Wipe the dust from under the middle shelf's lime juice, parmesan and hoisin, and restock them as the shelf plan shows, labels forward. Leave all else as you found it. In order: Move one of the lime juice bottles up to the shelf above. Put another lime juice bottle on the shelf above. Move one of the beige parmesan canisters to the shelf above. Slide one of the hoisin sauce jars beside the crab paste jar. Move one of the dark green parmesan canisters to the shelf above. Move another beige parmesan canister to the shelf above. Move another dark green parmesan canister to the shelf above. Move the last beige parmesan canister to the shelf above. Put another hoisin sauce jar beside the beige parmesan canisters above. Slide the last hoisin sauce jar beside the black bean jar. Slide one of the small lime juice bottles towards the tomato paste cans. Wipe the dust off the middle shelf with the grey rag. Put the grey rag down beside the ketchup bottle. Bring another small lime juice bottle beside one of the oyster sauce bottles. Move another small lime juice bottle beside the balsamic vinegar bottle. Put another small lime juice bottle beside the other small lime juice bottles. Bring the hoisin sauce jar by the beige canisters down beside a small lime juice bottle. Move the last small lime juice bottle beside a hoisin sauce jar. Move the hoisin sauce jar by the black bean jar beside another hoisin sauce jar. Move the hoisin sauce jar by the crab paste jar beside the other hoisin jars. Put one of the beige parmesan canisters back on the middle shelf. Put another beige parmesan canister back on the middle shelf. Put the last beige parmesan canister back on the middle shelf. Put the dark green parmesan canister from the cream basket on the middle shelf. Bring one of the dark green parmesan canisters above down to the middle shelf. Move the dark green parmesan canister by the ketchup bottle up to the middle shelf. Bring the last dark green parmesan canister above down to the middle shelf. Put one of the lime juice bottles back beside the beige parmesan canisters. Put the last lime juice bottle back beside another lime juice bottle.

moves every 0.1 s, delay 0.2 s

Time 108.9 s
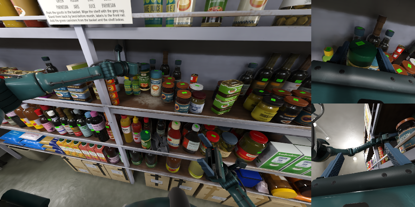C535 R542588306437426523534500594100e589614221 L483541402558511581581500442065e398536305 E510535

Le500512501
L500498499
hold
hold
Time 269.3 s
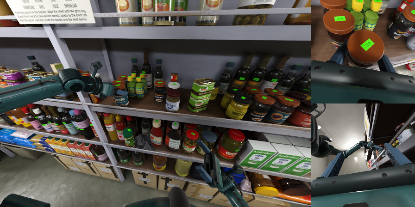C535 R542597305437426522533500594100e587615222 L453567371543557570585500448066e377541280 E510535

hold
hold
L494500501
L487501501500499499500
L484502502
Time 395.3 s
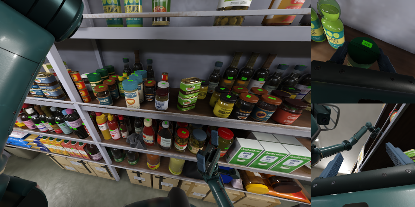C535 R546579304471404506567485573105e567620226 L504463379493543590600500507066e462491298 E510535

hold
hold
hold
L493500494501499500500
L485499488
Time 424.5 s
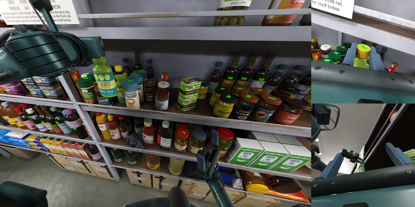C535 R546579304471404506567485573105e567620226 L448514357492500600600500508032e381531286 E510535

L502530516500499500500e502507505
L502524511e501506504
L502518508
L501509504
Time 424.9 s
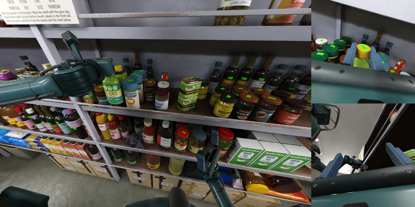C535 R546579304471404506567485573105e567620226 L448529365491500600600500509032e382535288 E510535

hold
hold
hold
hold
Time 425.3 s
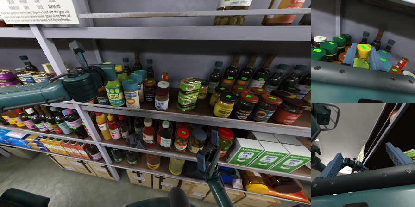C535 R546579304471404506567485573105e567620226 L449530366491500600600500509032e382536289 E510535

hold
hold
hold
L500505501
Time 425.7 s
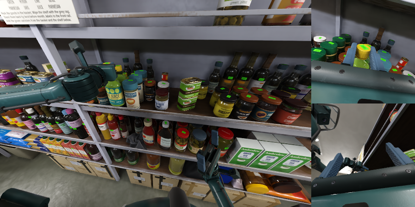C535 R546579304471404506567485573105e567620226 L449530366491500600600500509032e382536289 E510535

L501511502
L502516504
L502522506
L501527505
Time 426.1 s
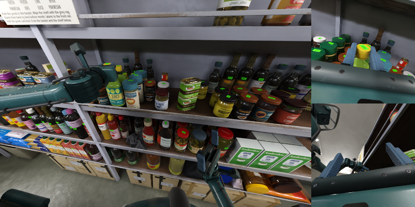C535 R546579304471404506567485573105e567620227 L449531367491497600600500509032e383537290 E510535

L501530503
L501530502493501499500
L501531502491501499524
hold
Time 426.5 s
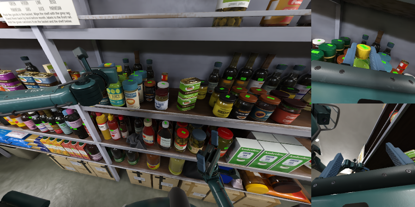C535 R546580304471404506567485573105e567620227 L449531368490492599600499510032e383538291 E510535

hold
L500510500
hold
hold
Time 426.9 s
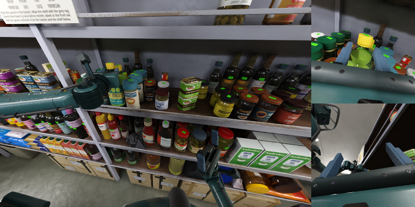C535 R546579304471404506567485573105e567620226 L449538368491499600600500509056e383539290 E510535

hold
hold
hold
hold
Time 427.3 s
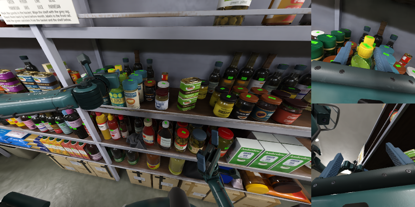C535 R546579304471404506567485573105e567620226 L449538368491500600600499509056e383539290 E510535

hold
L500501501
L500501501
L500501501
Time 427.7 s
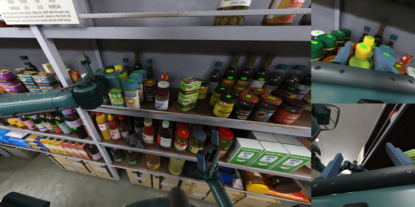C535 R546579304471404506567485573105e567620226 L449538368491500600600499509056e383539290 E510535

hold
hold
hold
hold
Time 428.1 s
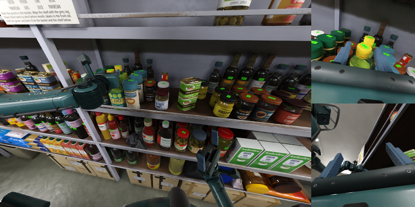C535 R546579304471404506567485573105e567620226 L449539368491500600600499509056e383539290 E510535

hold
L500499492502502500500
L501498484505505501500
L500502482506506501500
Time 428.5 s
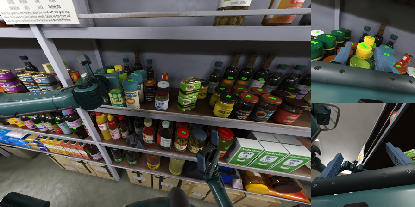C535 R546579304471404506567485573105e567620226 L449538367492499600600499508056e382539289 E510535

L501509484506507500506
L502517487507507499500
L504522489507507499510
L507524490506507500500
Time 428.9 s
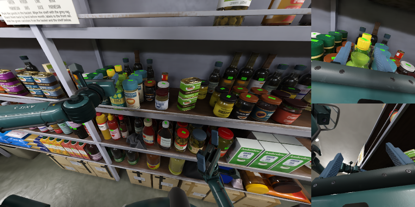C535 R546579304471404506567485573105e567620226 L450542360502489599600500498062e377543282 E510535

L510525490505507500504
L513526488505507499500
L517527485504507499506
L521529480503507500500e508510512
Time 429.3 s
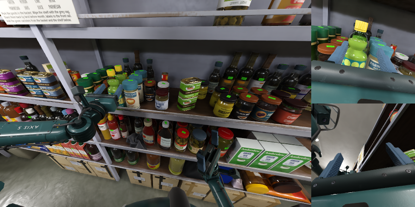C535 R546579304471404506567485573105e567620226 L455555354514480597599500485075e377548281 E510535

L525532476503508500506
L528532472502508500500
L529531470501508500506
L529529468500508500500
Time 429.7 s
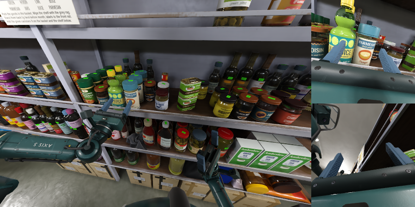C535 R546580304471404506567485573105e567620226 L465567344524477594597500475082e381555287 E510535

L528528466500508500500
L526527465499508500500e518523513
L523525467498507501500
L517520475499505501500
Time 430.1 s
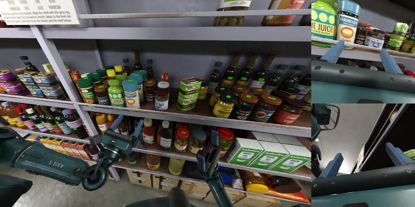C535 R546579304471404506567485573105e567620226 L477580329536477591593500463088e389566293 E510535

L510514483499503501503
L505507491
L502502497500501500500
L500500500
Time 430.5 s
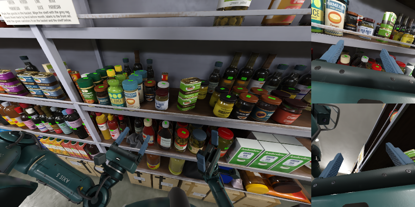C535 R546579304471404506567485573105e567620226 L483586321541479589591500459091e394572294 E510535

hold
hold
hold
hold
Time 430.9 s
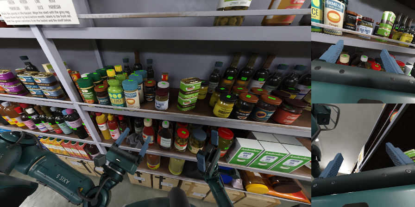C535 R546579304471404506567485573105e567620226 L483586321541479589591501458091e393572294 E510535

hold
hold
hold
hold
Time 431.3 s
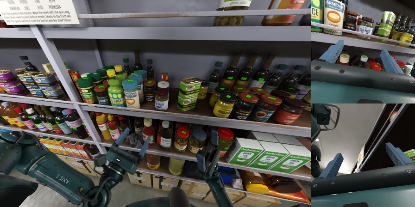C535 R546579304471404506567485573105e567620226 L483586321541479589591501458091e393572294 E510535

hold
hold
hold
hold
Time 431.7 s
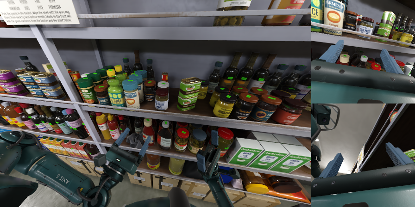C535 R546579304471404506567485573105e567620226 L483586321541479589591501458091e393572294 E510535

done
